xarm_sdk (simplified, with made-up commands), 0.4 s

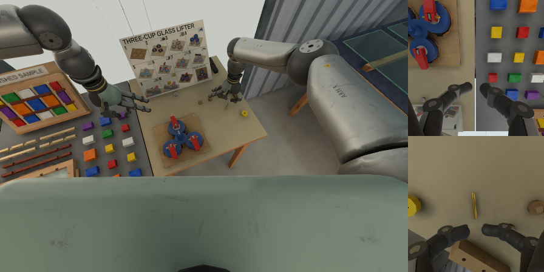R 653 -140 36, 0 0 -100, 41 91 0, 15, tips 0 -18 129, 23 103 129, 0 15 130, -23 101 131. L 446 312 222, 0 0 -100, -30 95 0, 10, tips 0 15 145, 23 -102 129, 0 -13 146, -23 -102 129. Base. Camera 117 1 720, 42 -1 -91, -1 -100 0
right.set_servo_cartesian([652.6, -140.1, 36.3, -179.9, -0.1, 155.9])
right.set_gripper_position(102)
right.move_thumb(0.0, -17.7, 128.7)
right.move_index(23.0, 102.6, 129.2)
right.move_middle(0.0, 15.2, 130.4)
right.move_ring(-23.0, 100.8, 130.8)
left.set_servo_cartesian([445.8, 312.0, 222.0, -179.9, -0.1, -162.5])
left.set_gripper_position(70)
left.move_thumb(0.0, 14.9, 145.1)
left.move_index(23.0, -102.4, 129.3)
left.move_middle(0.0, -13.2, 146.4)
left.move_ring(-23.0, -102.3, 129.1)
base.move(0.0, 0.0, 0.0)

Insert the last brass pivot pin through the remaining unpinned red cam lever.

right.set_servo_cartesian([651.8, -140.0, 26.1, -179.9, 0.0, 155.9])
right.set_gripper_position(103)
right.move_thumb(0.0, -17.6, 128.4)
right.move_index(23.0, 102.7, 129.4)
right.move_middle(0.0, 15.0, 130.4)
right.move_ring(-23.0, 102.4, 129.5)
left.set_servo_cartesian([445.8, 311.8, 222.1, -180.0, -0.1, -162.5])
left.set_gripper_position(71)
left.move_thumb(0.0, 15.1, 144.3)
left.move_index(23.0, -102.9, 129.5)
left.move_ring(-23.0, -102.4, 128.9)
